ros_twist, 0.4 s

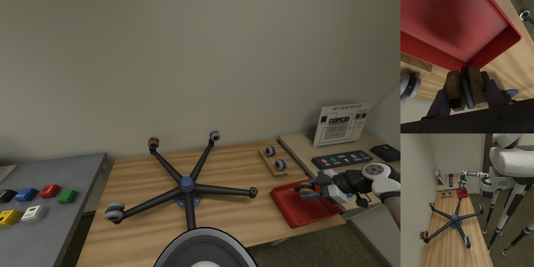R 552 -401 852, 18 48 -86, -94 33 -1, 44. Base. Camera 254 8 1400, 75 7 -66, 9 -100 0

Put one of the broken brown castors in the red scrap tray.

twist: {linear: {x: -0.010, y: -0.006, z: -0.154}, angular: {x: -0.01, y: 0.01, z: 0.00}}
gripper: {position: 0.034}
cmd_vel: {linear: {x: 0.000, y: 0.000}, angular: {z: 0.000}}
